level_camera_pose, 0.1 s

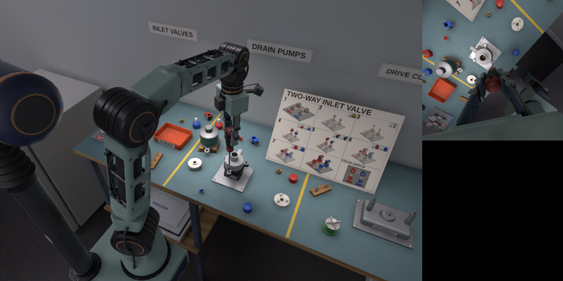R 52 619 694, 1 100 0, 44 -1 -90, 31. Base. Camera 868, -1 68 74, 100 2 0
R513655424501600500544499410031 B500500500

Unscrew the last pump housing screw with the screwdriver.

R513654423501600499514499401000
